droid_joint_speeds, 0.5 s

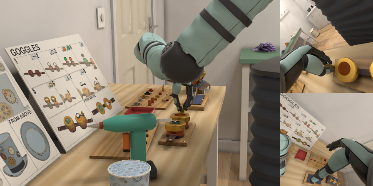R joints 123 43 -92 116 -124 89 -104, 406 2 406, 0 0 -100, 100 0 0, 81, tips 13 -10 103, 18 89 104, 3 90 105. L joints 35 27 -43 88 106 -96 -43, 374 66 64, 1 0 -100, 43 90 0, 5, tips 14 -30 105, 20 -47 105, 5 -47 105. Torso joints 363. Camera -214 1082 374, 57 -79 -22, -81 -58 -3

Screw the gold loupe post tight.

[0.00, 0.00, 0.00, 0.00, 0.00, 0.00, 0.00, 0.00, 0.000, 0.000, 0.000, 0.000, 0.000, 0.000, 0.000, 0.000, 0.000, 0.57, -0.36, -0.48, -0.71, 0.80, -1.23, -1.05, 1.00, 0.001, -0.005, -0.002, 0.000, 0.003, 0.000, 0.000, 0.002, 0.000, -0.001]
